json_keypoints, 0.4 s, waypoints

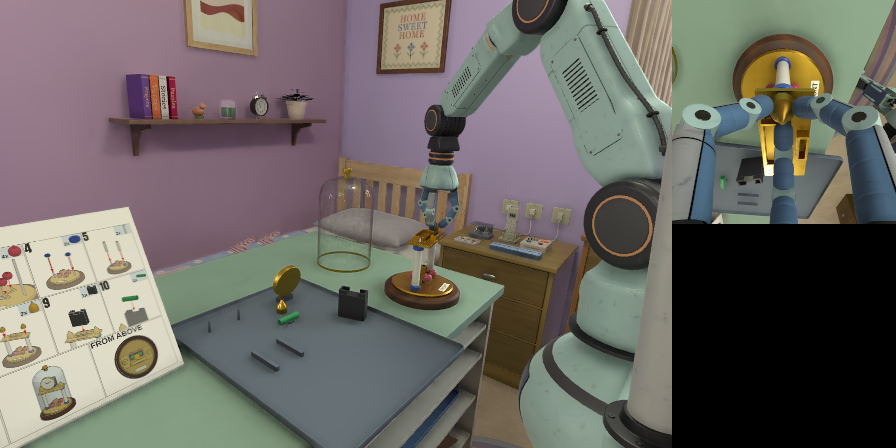R 439 -223 1025, 0 -1 -100, -95 30 0, 18, tips 0 -19 146, 14 9 145, -13 7 144. Base. Camera -68 681 1298, 66 -70 -27, -72 -69 3
{"arm": {"points": [439.8, -222.8, 1144.5, 457.6, -229.1, 1024.5, 421.3, -217.8, 1024.5], "thumb": [0.0, -19.1, 145.7], "index": [14.3, 8.7, 144.9], "middle": [-13.3, 7.2, 144.5]}, "base": [0.0, 0.0, 0.000]}

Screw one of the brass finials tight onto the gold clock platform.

{"arm": {"points": [439.5, -222.6, 1146.2, 457.9, -218.3, 1026.1, 421.0, -228.6, 1026.2], "index": [14.6, 8.7, 144.9], "middle": [-13.6, 7.2, 144.5]}, "base": [-0.1, 0.2, 0.000]}
